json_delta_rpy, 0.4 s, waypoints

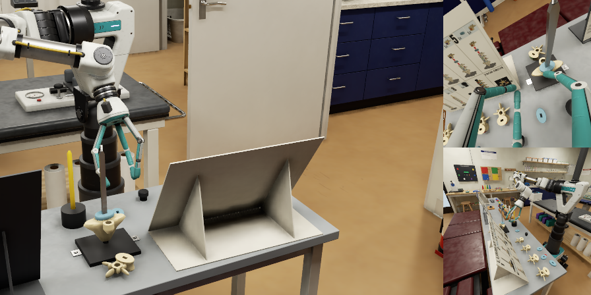R 551 -196 157, 58 0 -81, -72 -46 -52, 48, tips 0 -8 200, 64 37 200, -7 5 199. Base. Camera 1762 -909 849, -71 58 -40, 62 78 4

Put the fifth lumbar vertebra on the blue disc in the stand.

{"arm": {"position": {"x": -5.4, "y": 159.3, "z": 55.8}, "rotation": {"roll": -0.9, "pitch": -0.4, "yaw": -4.2}, "thumb": {"thumb_x": 0.0, "thumb_y": -0.1, "thumb_z": 0.0}, "index": {"index_x": 0.3, "index_y": 0.6, "index_z": 0.0}, "middle": {"middle_x": 0.0, "middle_y": -0.1, "middle_z": 0.0}}, "base": {"forward": 0.0, "left": -0.1, "turn_left": 0.0}}
